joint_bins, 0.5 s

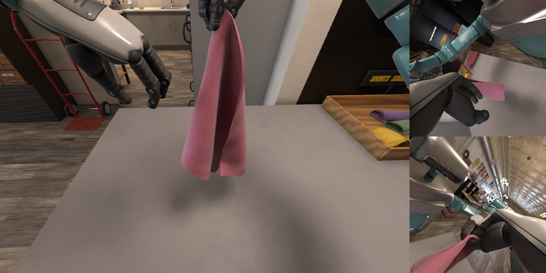R joints 119 14 -60 56 142 -98 -51, 452 -15 1256, -19 32 -93, -46 81 37, 0, tips 18 39 126, 22 51 126, 7 48 125. L joints 110 42 -52 114 113 -86 -20, 407 103 1162, 29 -3 -96, 11 99 0, 28, tips 15 -25 124, 21 -68 125, 4 -68 125. Torso joints 228. Base. Head 0 43. Camera 185 0 1287, 73 0 -68, 0 -100 0

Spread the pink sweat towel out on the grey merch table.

127 122 127 116 125 124 120 0 128 128 128 128 128 128 128 128 128 139 113 116 163 75 160 145 74 128 128 128 128 128 128 128 128 128 126 128 128 128 128 128
